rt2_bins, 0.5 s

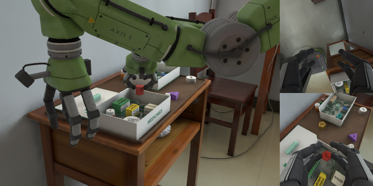R 451 13 101, 34 -54 -77, -85 -53 -1, 18, tips 18 -17 146, 18 17 147, -18 19 147, -18 -19 147. L 389 402 129, 0 0 -100, 94 -34 0, 64, tips 18 40 147, 18 -40 147, -18 -40 146, -18 40 146. Base. Camera 30 767 405, 45 -81 -37, -87 -49 2

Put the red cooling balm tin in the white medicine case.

0 113 134 105 127 129 125 218 128 128 128 128 128 128 128 127 127 128 130 128 128 128 128 128 128 128 126 128 128 128 128 128 128 128 128 128 128 128 128 128 128 128
